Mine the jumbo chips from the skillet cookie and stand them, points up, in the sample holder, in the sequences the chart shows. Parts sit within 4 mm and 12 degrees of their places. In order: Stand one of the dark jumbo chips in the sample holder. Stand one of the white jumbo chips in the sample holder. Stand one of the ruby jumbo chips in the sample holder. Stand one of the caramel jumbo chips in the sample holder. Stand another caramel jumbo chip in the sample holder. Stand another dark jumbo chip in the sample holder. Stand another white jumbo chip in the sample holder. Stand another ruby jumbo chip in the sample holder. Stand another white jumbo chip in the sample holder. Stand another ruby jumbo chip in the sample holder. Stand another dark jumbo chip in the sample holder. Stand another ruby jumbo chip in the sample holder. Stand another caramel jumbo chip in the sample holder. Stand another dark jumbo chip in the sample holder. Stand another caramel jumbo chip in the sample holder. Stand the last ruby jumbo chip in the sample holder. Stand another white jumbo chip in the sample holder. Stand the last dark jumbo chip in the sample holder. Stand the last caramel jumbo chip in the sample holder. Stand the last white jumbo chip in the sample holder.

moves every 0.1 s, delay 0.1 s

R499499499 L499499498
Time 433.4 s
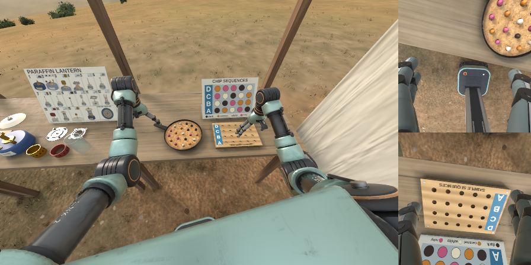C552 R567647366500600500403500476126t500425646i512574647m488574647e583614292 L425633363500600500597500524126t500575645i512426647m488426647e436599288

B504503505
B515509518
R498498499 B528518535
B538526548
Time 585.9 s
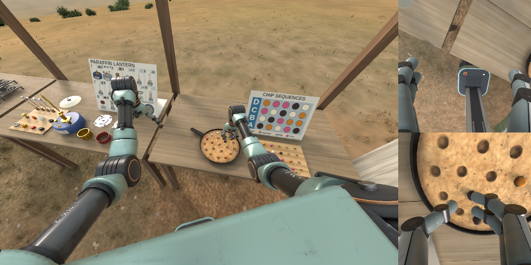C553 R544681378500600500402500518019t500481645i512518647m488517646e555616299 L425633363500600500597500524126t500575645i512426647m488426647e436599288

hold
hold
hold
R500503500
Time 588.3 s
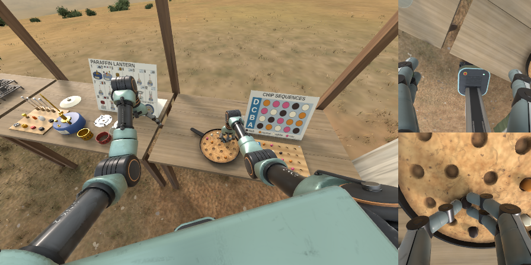C552 R542690380500600500402500518005t500488645i512511646m488510646e552614302 L425633363500600500597500524126t500575645i512426647m488426647e436599288

Ri500492497
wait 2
R500498498
R500497498
R500495499
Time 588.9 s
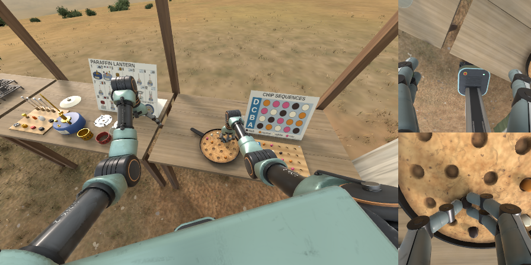C552 R542690379500600500402500518005t500488645i512511646m488510646e552614302 L425633363500600500597500524126t500575645i512426647m488426647e436599288

R500493499
R500491499
R501489498
R506484495
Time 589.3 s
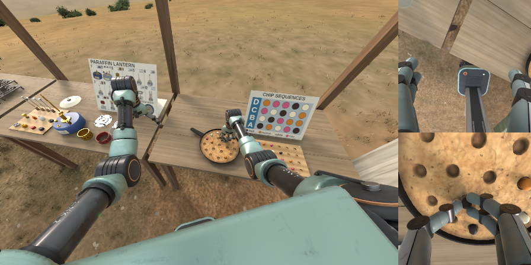C553 R542688379500600500402500518005t500488645i512511646m488509646e552615301 L425633363500600500597500524126t500575645i512426647m488426647e436599288

R513480492
R525480487
R536484481
R544490477
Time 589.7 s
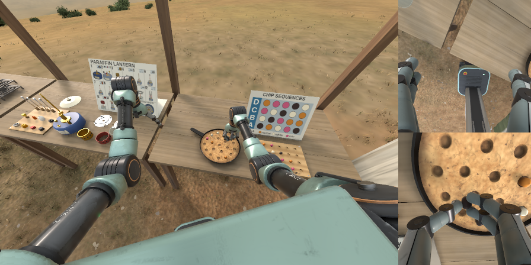C553 R548680377500600500402500518005t500488645i512511646m488509646e558618297 L425633363500600500597500524126t500575645i512426647m488426647e436599288

R548495476
R550497475
R550498475
R549499475
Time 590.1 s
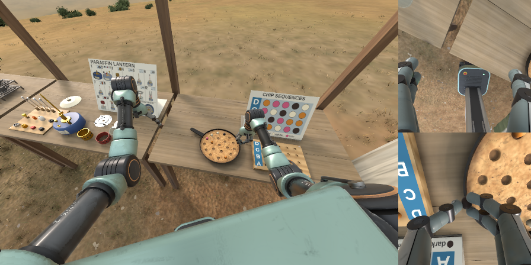C552 R567678367500600500402500518005t500488645i512511646m488509646e576620287 L425633363500600500597500524126t500575645i512426647m488426647e436599288

R550499475
R549499475
R550499474
R549499474
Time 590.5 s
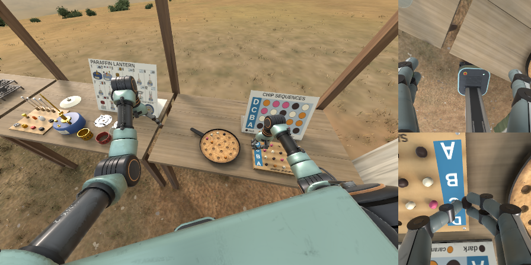C552 R588678357500600500402500518005t500488645i512511646m488509646e596614277 L425633363500600500597500524126t500575645i512426647m488426647e436599288

R549498475
R549498475
R549499474
R548499475
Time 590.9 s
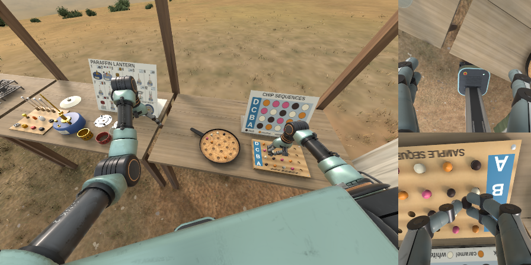C552 R610678347500600500402500518005t500488645i512511646m488509646e613601269 L425633363500600500597500524126t500575645i512426647m488426647e435599288

R549499475
R549501475
R548502475
R544503477
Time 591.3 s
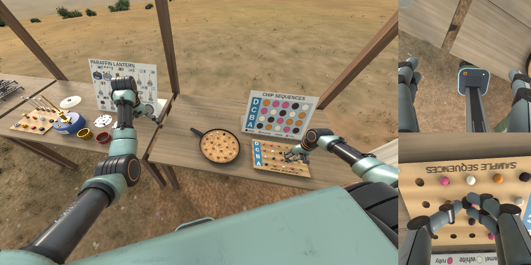C552 R631679337500600500402500518005t500488645i512511646m488509646e624586265 L425633363500600500597500524126t500575645i512426647m488426647e435599288

R539503479
R527503485
R516502490
R506500494
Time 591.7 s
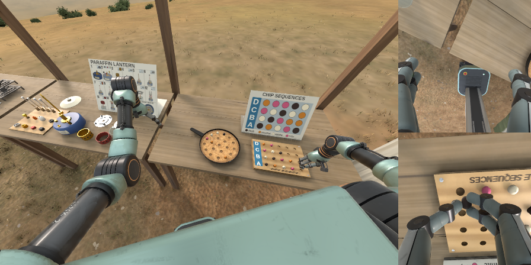C552 R647681329500600500402500518005t500488645i512511646m488509646e626580264 L425633363500600500597500524126t500575645i512426647m488426647e435599288

hold
hold
hold
hold
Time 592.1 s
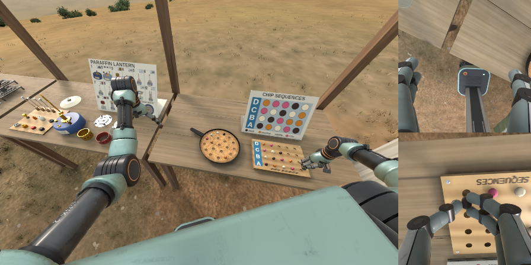C552 R649681328500600500402500518005t500488645i512511646m488509646e626580263 L425633363500600500597500524126t500575645i512426647m488426647e435599288

hold
hold
R498498498
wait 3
R499503499
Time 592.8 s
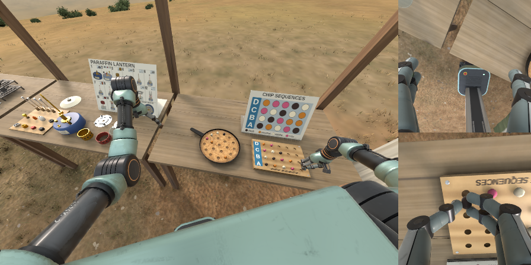C552 R649681328500600500402500518005t500488645i512511646m488509646e626580263 L425633363500600500597500524126t500575645i512426647m488426647e435599288

R499508499
R499512499
R500512499
R499512499t500509496m500496499
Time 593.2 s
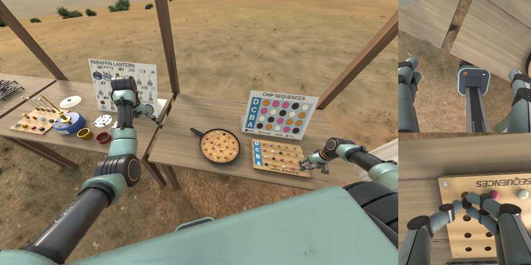C552 R649684328500600500402500518005t500488645i512511646m488509646e624585263 L425633363500600500597500524126t500575645i512426647m488426647e435599288

R499509499
R499506499
R499503498
R499501498
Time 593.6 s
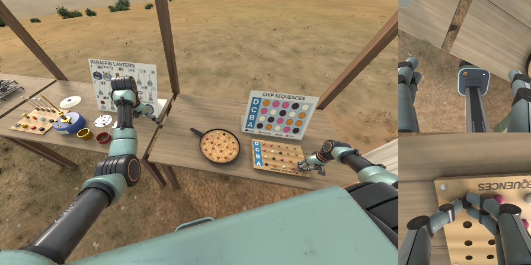C552 R649689328500600500402500518005t500489645i512511646m488510646e621591264 L425633363500600500597500524126t500575645i512426647m488426647e435599288

hold
hold
Rt500507498i500494498
Rt500502499i500498499m500499499
